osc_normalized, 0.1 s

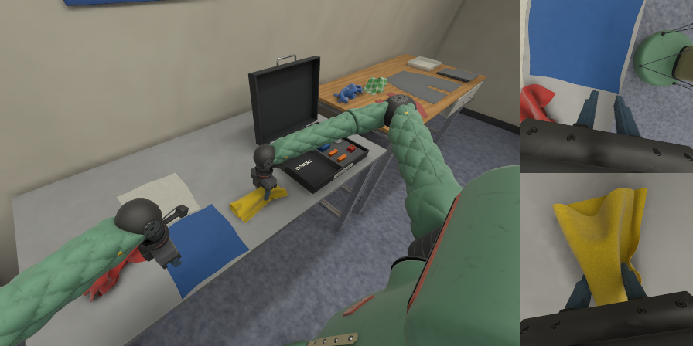R 659 -234 22, 0 0 -100, -100 1 0, 42. L 550 191 152, 0 -13 -99, -100 1 0, 27. Base. Camera 181 222 772, 54 -49 -69, -65 -76 4

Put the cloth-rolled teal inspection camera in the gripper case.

[0.000, 0.000, 0.000, 0.001, 0.005, 0.000, 0.38, 0.000, 0.000, 0.000, 0.000, 0.000, 0.000, 0.52, 0.000, 0.000, 0.000]
